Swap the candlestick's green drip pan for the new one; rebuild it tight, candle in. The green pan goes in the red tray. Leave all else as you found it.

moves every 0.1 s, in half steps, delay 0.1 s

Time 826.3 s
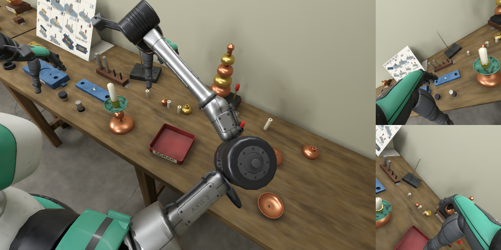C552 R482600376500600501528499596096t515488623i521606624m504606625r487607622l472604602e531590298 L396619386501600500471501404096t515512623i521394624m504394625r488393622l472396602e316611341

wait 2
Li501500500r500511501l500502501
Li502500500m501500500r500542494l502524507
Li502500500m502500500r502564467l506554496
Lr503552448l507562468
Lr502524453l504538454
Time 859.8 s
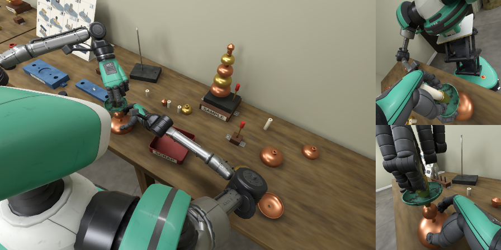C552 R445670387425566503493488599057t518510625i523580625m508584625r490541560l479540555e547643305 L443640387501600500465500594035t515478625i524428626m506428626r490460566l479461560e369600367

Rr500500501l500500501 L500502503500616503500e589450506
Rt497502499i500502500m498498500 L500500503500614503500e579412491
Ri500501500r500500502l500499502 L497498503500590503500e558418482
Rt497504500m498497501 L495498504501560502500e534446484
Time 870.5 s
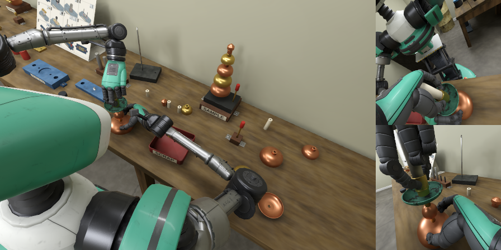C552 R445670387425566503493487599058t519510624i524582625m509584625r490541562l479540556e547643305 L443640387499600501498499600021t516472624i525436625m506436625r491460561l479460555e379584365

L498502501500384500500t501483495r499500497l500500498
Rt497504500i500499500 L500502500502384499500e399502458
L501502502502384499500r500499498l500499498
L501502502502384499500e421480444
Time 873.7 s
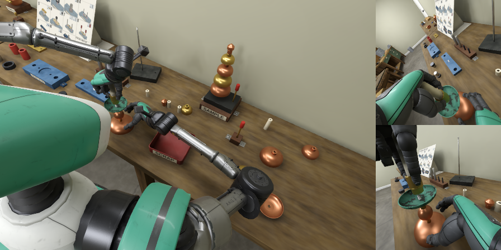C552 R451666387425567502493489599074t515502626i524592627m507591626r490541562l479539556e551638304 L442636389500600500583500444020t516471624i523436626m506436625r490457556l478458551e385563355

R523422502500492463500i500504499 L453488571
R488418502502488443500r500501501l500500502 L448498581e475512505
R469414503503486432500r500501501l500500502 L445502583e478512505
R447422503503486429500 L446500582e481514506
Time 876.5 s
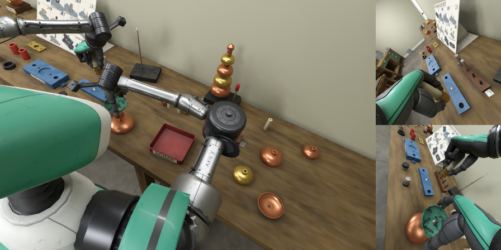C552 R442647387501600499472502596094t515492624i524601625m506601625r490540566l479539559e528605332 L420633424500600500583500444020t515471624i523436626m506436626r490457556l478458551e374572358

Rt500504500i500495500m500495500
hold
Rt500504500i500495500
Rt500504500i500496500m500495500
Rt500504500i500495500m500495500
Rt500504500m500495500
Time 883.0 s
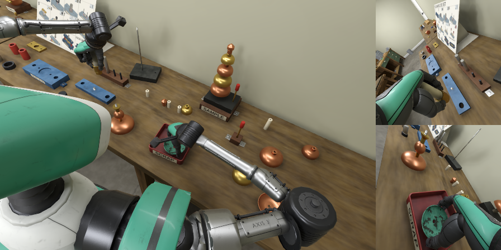C552 R498674361501600498469502595075t515501625i524592625m506590625r490543556l478542551e567616281 L420633424500600500583500444020t515471624i523436626m506436626r490457556l478458551e374572358

R502512499
R502496499
Rt501510500i500494501
hold
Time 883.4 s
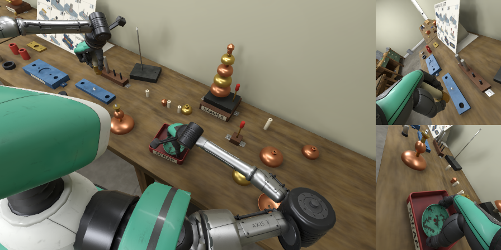C552 R498674361501600499469501595072t515503625i524591625m505588625r490543556l478542551e567617281 L420633424500600500583500444020t515471624i523436626m506436626r490457556l478458551e373572359

hold
R499498498i499492500m500498500
hold
Rt500505500i500496500m500499500
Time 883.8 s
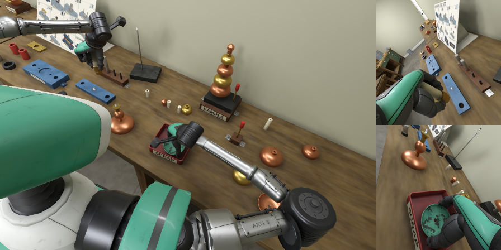C552 R498674361501600498469502595071t515503625i524592626m505587625r490543556l478542551e567616281 L420633424500600500583500444020t515471624i523436626m506436626r490457556l478458551e374572359

Rt500501500i500501500m500500499
Rt500499500i500502500m500501500
Rt500499500i500502500m500502500
Rt500498500i500502500m500503500
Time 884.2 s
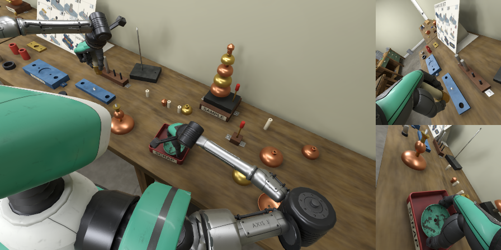C552 R498674361501600498469502595074t515502625i524593625m505588625r490543556l478542551e567616281 L420633424500600500583500444020t515471624i523436626m506436626r490457556l478458551e374572358

Rt500498500i500503500m500503500
R500500500t500492500i500507501m500513500r500498504l500498503
Rl500499503
Rm501508500r500498507l501498506
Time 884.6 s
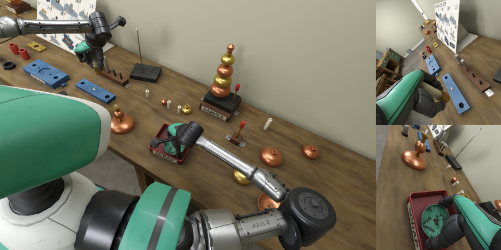C552 R498674361501600498469502595083t515498625i524598626m505594626r490543556l478542551e567616281 L420633424500600500583500444020t515471624i523436626m506436626r490457556l478458551e374572358

Rr500500504l501500504
Rt500499500r500500504l500500503
Rl500500502
R499482498r500500502
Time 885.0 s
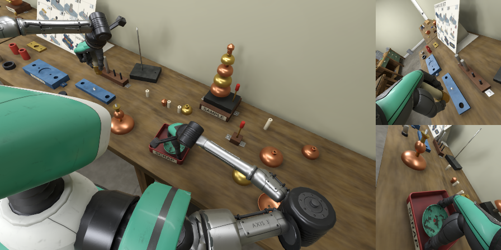C552 R498674361501600498469502595094t515493624i524600626m506602626r490541563l478540557e567616281 L420633424500600500583500444020t515471624i523436626m506436626r490457556l478458551e374572358

R500450500r500500502
R506420498500506500500l500500501
R515408490500516500500r500499501
R524402482500524500500r500499501
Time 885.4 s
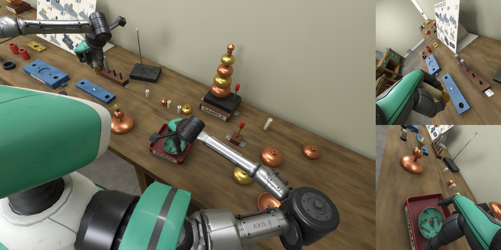C552 R498665361501600499470502595094t515492624i524600626m506602626r490541565l478540558e568614280 L420633424500600500583500444020t515471624i523436626m506436626r490457556l478458551e374572358

R533398477500528500500l501499501
R538394473500528500500
R541394471500530500500
R545398467500532500500
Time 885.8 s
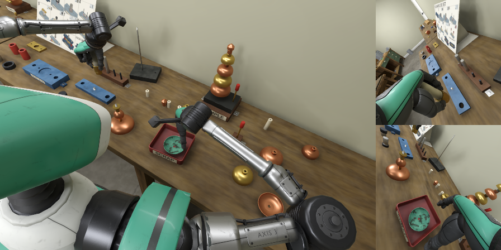C552 R504645357500600499488501599094t515492624i524600626m506602626r490540566l479539559e569608274 L420633424500600500583500444020t515471624i523436626m506436626r490457556l478458551e374572358

R554406462499532498500
R566420454499534498500
R580438446500534500500
R590460439500534500500
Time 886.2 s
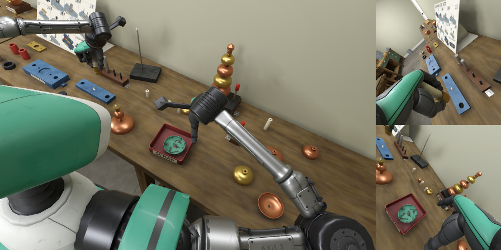C552 R515626349500600499510501599094t515492624i524600626m506602626r490540566l479539560e569604266 L420633424500600500583500444020t515471624i523436626m506436626r490457556l478458551e373572359

R595478435499532498500
R595490433499532498500
R595496433500530500500e472526398
R595502433500530500500e463528403
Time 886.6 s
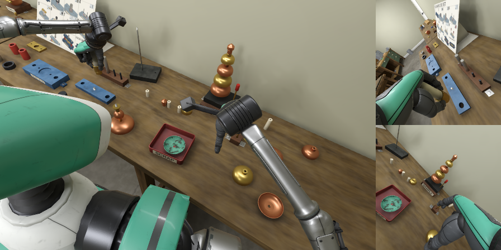C552 R533621336500600500533500594094t515492624i524600626m506602626r490540566l479539560e566605245 L420633424500600500583500444020t515471624i523436626m506436626r490457556l478458551e373572359

R595506435500530500500e459526414
R592518435499532498500e453520417
R589532438499534498500e450520422
R580554443499534498500e446518430
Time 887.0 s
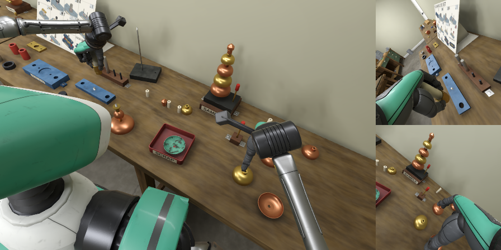C552 R552622323500600500552500585094t515492624i524600626m506602626r490540566l479539560e558611226 L420633424500600500583500444020t515471624i523436626m506436626r490457556l478458551e373572359

R569572452499534498500
R556588458500534500500
R547598466500532500500e455500457
R541604471500530500500e466498469
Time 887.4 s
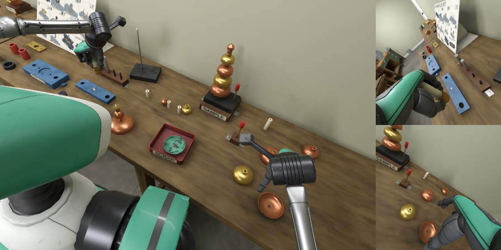C552 R567636312499600500571501570094t515492624i524600626m506602626r490540566l479539560e547613213 L420633424500600500583500444020t515471624i523436626m506436626r490457556l478458551e373572359

R538606473500530497500e476494481
R533600474500528497500e484490487
R530592477500526497500e493494495
R523566483500520500500e500500500
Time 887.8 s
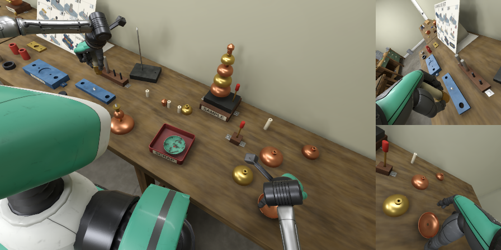C552 R574657307500600500584500554094t515492624i524600626m506602626r490540566l479539560e541612208 L420633424500600500583500444020t515471624i523436626m506436626r490457556l478458551e374572359

R511534491
hold
hold
hold
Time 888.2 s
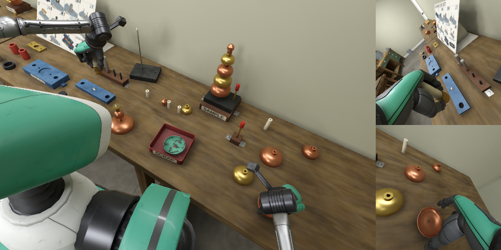C552 R577666304499600500589500546094t515492624i524600626m506602626r490540566l479539560e541612208 L420633424500600500583500444020t515471624i523436626m506436626r490457556l478458551e374572358

hold
R504516505
R506534508
R505544506
R503542503
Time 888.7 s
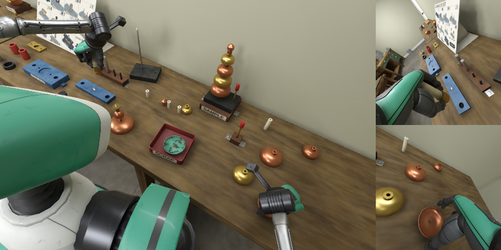C552 R578669305500600500589500546094t515492624i524600626m506602626r490540566l479539560e542612209 L420633424500600500583500444020t515471624i523436626m506436626r490457556l478458551e373572358

R500526500
hold
hold
R500500500
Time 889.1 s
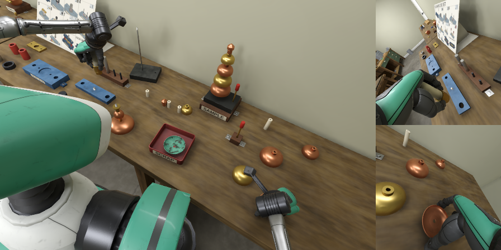C552 R578675306500600500589500546094t515492624i524600626m506602626r490540566l479539560e543611210 L420633424500600500583500444020t515471624i523436626m506436626r490457556l478458551e373572359

hold
Rt500505500i500499499m500496500
hold
Ri500500499m500496500
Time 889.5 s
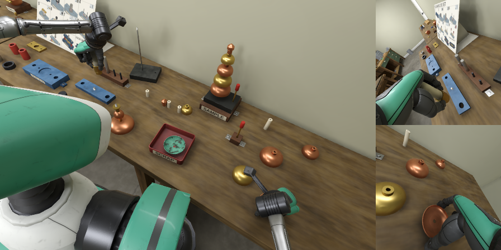C552 R578675306500600500589500546089t515495625i524598627m506600626r490540566l479539560e544611210 L420633424500600500583500444020t515471624i523436626m506436626r490457556l478458551e373572359

Rt500504500i500507498m500495500
Rt500505500
Rt500505500m500495500
Rt500505500m500495500
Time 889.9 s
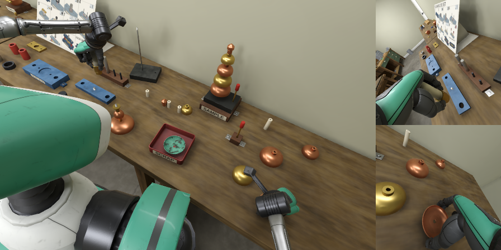C552 R578675306500600500589500546083t515500624i524603625m506595625r490540566l479539560e544611210 L420633424500600500583500444020t515471624i523436626m506436626r490457556l478458551e374572358

Rt500505500m500495500
Rt500503500i500499500m500499499
Rt500507501i500496501m500497500r500500498l500500498
Rt500511501i499495502m500495500r500500497
Rm500494500l501500497
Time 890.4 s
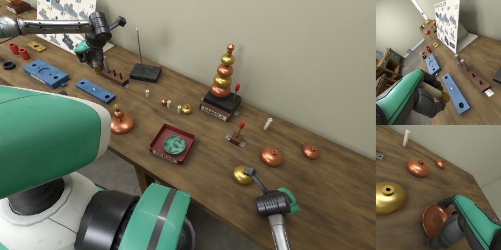C552 R578675306500600500589500546078t515503625i524599626m506593625r490540565l479539559e543611210 L420633424500600500583500444020t515471624i523436626m506436626r490457556l478458551e374572358

Rt500511500i500499500m500493500r500500497
Rr500500497l501501497
Ri500498501m500492500r500500497
Rr500500497l500500498
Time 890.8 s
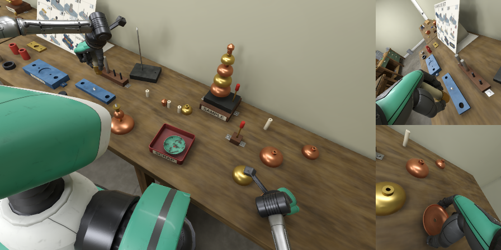C552 R578675306500600500589500546076t515505625i524599626m506594626r490540562l479540555e544611210 L420633424500600500583500444020t515471624i523436626m506436626r490457556l478458551e374572358

Rr500500497l500500498
hold
hold
Rm500491499r499501498l500501498
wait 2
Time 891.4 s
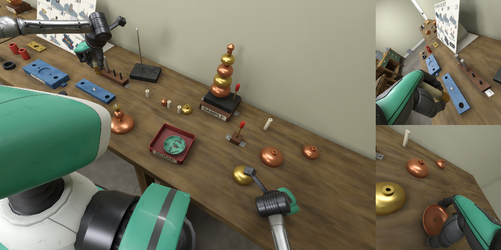C552 R578675306500600500589500546076t515505625i524599626m506594626r490540558l479540553e544611210 L420633424500600500583500444020t515471624i523436626m506436626r490457556l478458551e374572358

R500494500t499509500r500502499l500501499
R500484500500498500500e495504494
R494460502500492500500e491504492
R486428509502486499500e488504492
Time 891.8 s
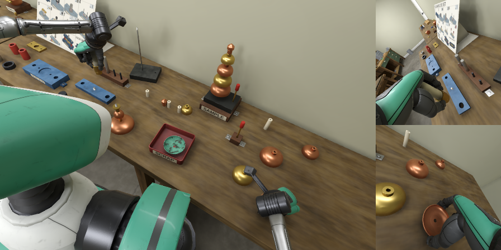C552 R578674306499600500588500547076t515505625i524599627m506593625r490542556l478542551e543611210 L420633424500600500583500444020t515471624i523436626m506436626r490457556l478458551e373572359

R474402519502482499500e495502494
R464388525500478500500e508504509
R453386537498476501500e527500522
R445396549498474501500e546504542
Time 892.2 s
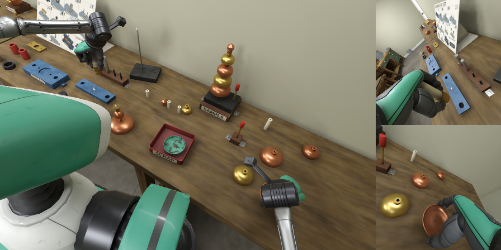C552 R574656309500600501582499557076t515505625i524598627m506593625r490542556l478542551e542612209 L420633424500600500583500444020t515471624i523436626m506436626r490457556l478458551e374572358

R433416567498472501500
R422438582500472500500
R413466589500474500500
R407484592501476502500
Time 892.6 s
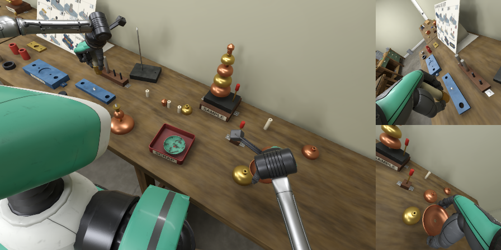C552 R561639321500600500570500571076t515505625i524598627m506593625r490542556l478542551e554611221 L420633424500600500583500444020t515471624i523436626m506436626r490457556l478458551e374572358

R406494590501476502500
R403498587501476502500
R402498586500476500500
R398498584502476499500
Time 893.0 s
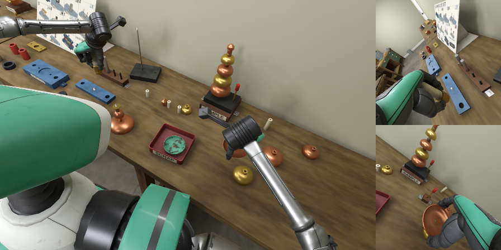C552 R542637340500600500557500582076t515505625i524598627m506593625r490542556l478542551e566607244 L420633424500600500583500444020t515471624i523436626m506436626r490457556l478458551e374572359

R397496582503478500500e510486638
R396496578501478502500e496486634
R393496575501476502500e484482629
R390498572501476502500
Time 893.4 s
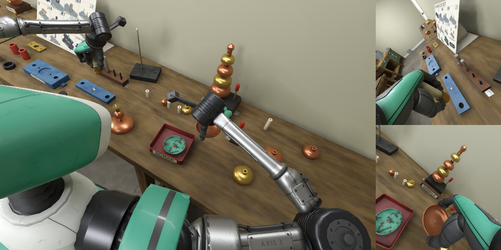C552 R522636357500600500544500590076t515505625i524598627m506593625r490542556l478542551e569604273 L420633424500600500583500444020t515471624i523436626m506436626r490457556l478458551e374572359

R389496570503476500500
R389498567502476499500
R387498564500476500500
R384498561501476502500
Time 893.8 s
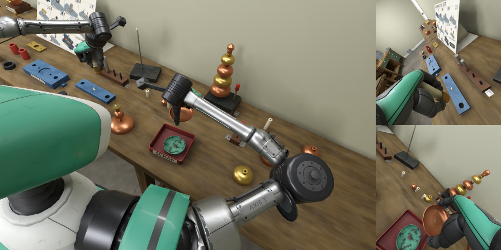C552 R499636371500600500528500596076t515505625i524598627m506593625r490542556l478542551e562602298 L420633424500600500583500444020t515471624i523436626m506436626r490457556l478458551e374572358

R383496560501476502500
R382496555503476500500
R381496551503476500500
R380496547501476502500
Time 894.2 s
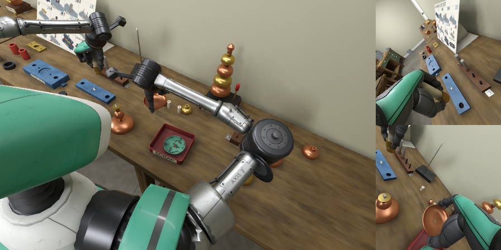C552 R476636384500600499511501599076t515505625i524598627m506593625r490542556l478542551e547600318 L420633424500600500583500444020t515471624i523436626m506436626r490457556l478458551e374572358

R387496543501478502500i500499500m501492500r500501499
R403496537501480502500
R433498526503486500500
R469498513
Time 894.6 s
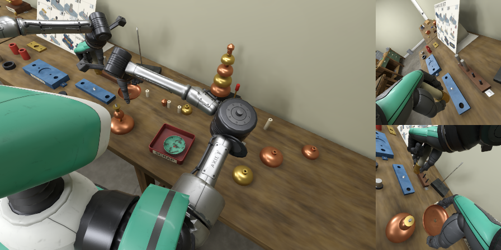C552 R453636393501600499496501600076t515505625i524598626m507593625r490543556l478542551e530599330 L420633424500600500583500444020t515471624i523436626m506436626r490457556l478458551e374572359

R494498502
hold
R502498499501500502500
R499500498
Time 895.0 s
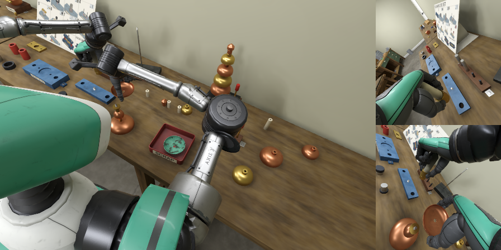C552 R449636394501600500493500600076t515505625i524598626m507594625r490543556l478542551e527599332 L420633424500600500583500444020t515471624i523436626m506436626r490457556l478458551e374572358

R488504486
R478512471
R469516463
R469518463
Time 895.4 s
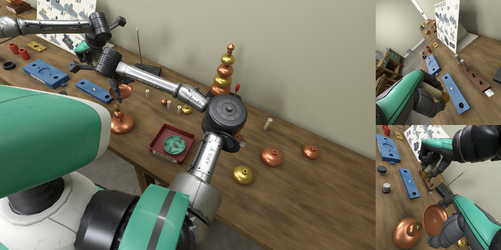C552 R447637392500600500493500600076t515505625i524598626m507594625r490543556l478542551e527600332 L420633424500600500583500444020t515471624i523436626m506436626r490457556l478458551e374572358

R475524471
R486528480
R492520491
hold
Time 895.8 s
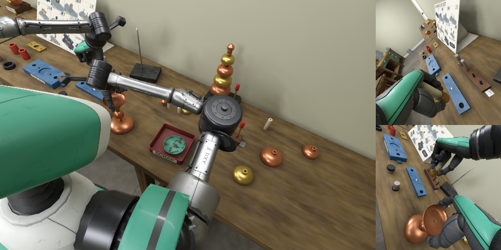C552 R442642386500600501493499600076t515505625i524598626m507594625r490543556l478542551e525601333 L420633424500600500583500444020t515471624i523436626m506436626r490457556l478458551e374572358

hold
hold
Rt501510500i499500500m499492500
hold
R503502500
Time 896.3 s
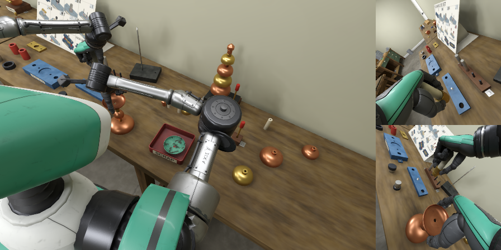C552 R441643386500600501493500600076t515505625i523599626m506594625r490543556l478542551e524602333 L420633424500600500583500444020t515471624i523436626m506436626r490457556l478458551e374572358

R504504502
R504506502
R503506503
R501506502
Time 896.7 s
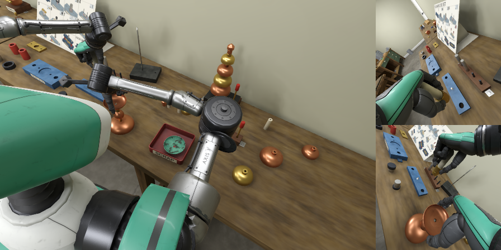C552 R442644386500600500493500600076t516506625i523599626m506594626r490543556l478542551e525602333 L420633424500600500583500444020t515471624i523436626m506436626r490457556l478458551e374572358

R500506500t499508500i501499500
R500506500
R502508499
R502510499
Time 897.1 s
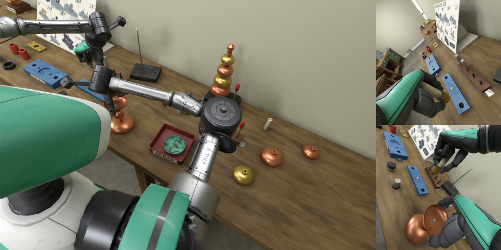C552 R442646387500600500493500600076t515505625i524599626m506594626r490543556l478542551e525603333 L420633424500600500583500444020t515471624i523436626m506436626r490457556l478458551e374572358

R500510500t499510500i499497501m501490500
hold
hold
hold
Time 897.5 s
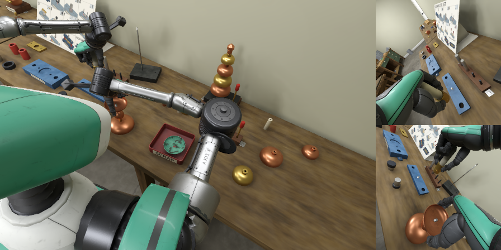C552 R442647387500600501493499600075t515505624i524598627m507593626r490543556l478542551e525603333 L420633424500600500583500444020t515471624i523436626m506436626r490457556l478458551e374572358

Rt499505500i500499500m500495500
Rt501500500i500501500m499500500
Rt500499500m500501500
Rt500499500i500502500m500502500
Rt500498500i500502499m501502500
Rt500498500m500503500
Rt500489500i500504499m500506500r500499504l500499503
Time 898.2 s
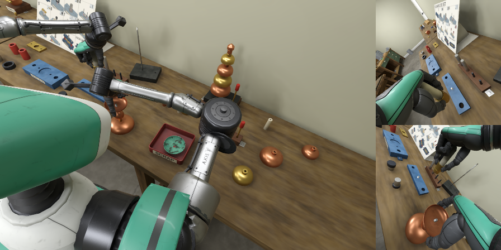C552 R442647387500600501493499600080t515502624i524599626m507596626r490543556l478542551e525603333 L420633424500600500583500444020t515471624i523436626m506436626r490457556l478458551e374572358

Rt500488499i500507498
R500500497t500492499i500509497r500498507l501498506
Rt500499500i500504499l500499503
Rr500500503
